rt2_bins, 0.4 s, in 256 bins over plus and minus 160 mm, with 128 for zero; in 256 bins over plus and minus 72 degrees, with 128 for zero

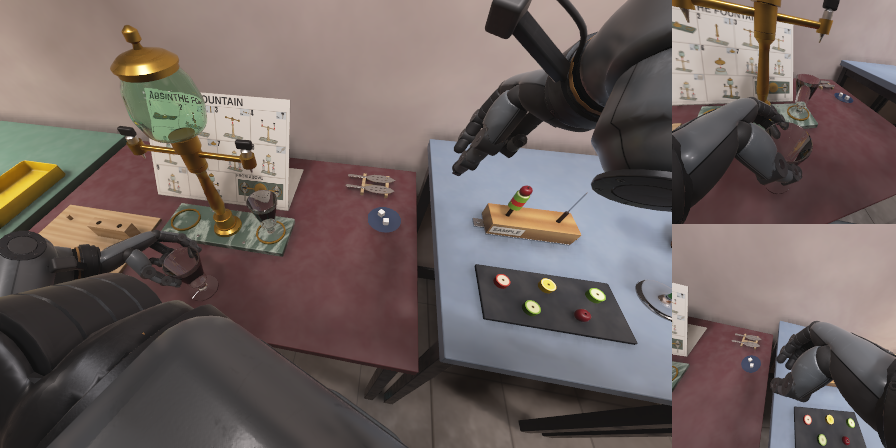R 445 50 388, -4 31 -95, 100 9 -1, 24, tips 17 26 124, 25 67 125, 6 67 125, -13 41 67. L 188 464 108, 28 -65 -71, -92 -40 0, 58, tips 17 -9 124, 27 -86 125, 6 -82 125, -13 -40 67. Camera 115 40 601, 53 33 -78, 53 -85 0

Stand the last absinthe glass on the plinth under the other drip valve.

0 128 128 128 128 128 128 191 128 128 128 128 128 128 128 128 128 128 128 128 128 128 128 128 128 128 147 129 117 127 127 135 128 128 132 126 128 128 125
